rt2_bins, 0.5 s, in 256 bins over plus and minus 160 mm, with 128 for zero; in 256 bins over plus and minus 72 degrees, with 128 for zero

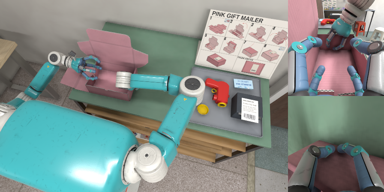R 450 -72 852, 47 0 -88, -67 65 -36, 20, tips 0 -12 124, 13 0 124, 0 21 124, -19 0 124. L 424 115 941, 3 -99 -11, -70 -10 71, 70, tips 0 42 123, 42 0 123, 0 -42 124, -42 0 123. Base. Camera -16 -289 1723, 42 15 -90, 29 -96 -2

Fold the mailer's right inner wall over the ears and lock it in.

0 128 128 128 128 128 128 255 128 137 123 116 128 121 128 117 122 141 128 122 128 128 128 128 128 128 95 128 128 128 128 128 128 128 128 128 128 128 128 128 128 128
